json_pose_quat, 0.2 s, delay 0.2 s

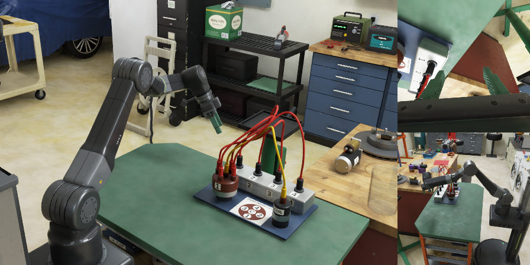R 782 29 177, 20 -41 -89, 82 57 -8, 70. Base. Camera -503 -879 904, 71 56 -43, 63 -78 2
{"arm": {"position": [0.782, 0.029, 0.177], "rotation": [0.188, 0.444, 0.865, -0.141], "gripper": 0.070}, "base": [0.000, 0.000, 0.000]}

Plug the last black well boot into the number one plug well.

{"arm": {"position": [0.787, 0.023, 0.165], "rotation": [0.187, 0.440, 0.867, -0.140]}}
